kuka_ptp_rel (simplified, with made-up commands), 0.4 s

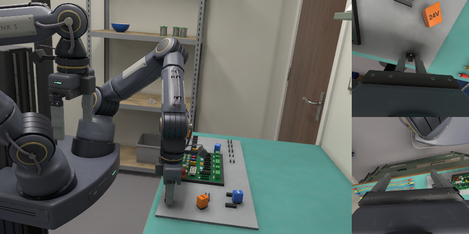R joints -35 -26 -11 115 -23 99 24, 220 -262 282, 0 0 -100, 0 100 0, 110. L joints -19 56 29 94 -47 59 -90, 408 -75 24, 0 0 -100, 30 -95 0, 25. Torso joints 501. Base. Camera 571 -862 526, -19 93 -30, 97 22 7

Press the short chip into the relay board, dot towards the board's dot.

L: GRIP(0.0)
